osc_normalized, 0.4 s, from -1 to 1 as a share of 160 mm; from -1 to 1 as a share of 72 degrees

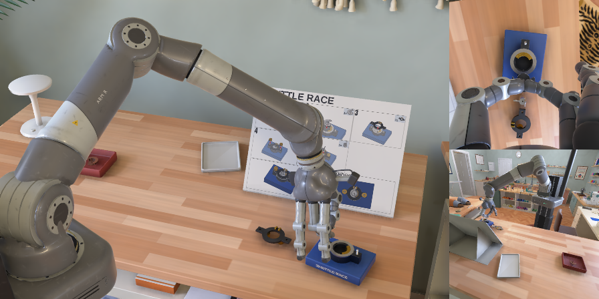R 639 -200 98, 7 -28 -96, -97 -22 0, 0, tips 0 -11 158, 30 95 176, 0 8 161, -30 98 175. Base. Camera -292 -786 1013, 60 59 -54, 69 -73 -3

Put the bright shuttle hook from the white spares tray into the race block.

[0.038, -0.165, -0.110, -0.007, 0.003, -0.049, 1.00, 0.000, 0.000, 0.000, 0.000, 0.000, 0.000, 0.000, 0.000, 0.000, 0.000, 0.000, 0.000, 0.000, 0.000, 0.000]
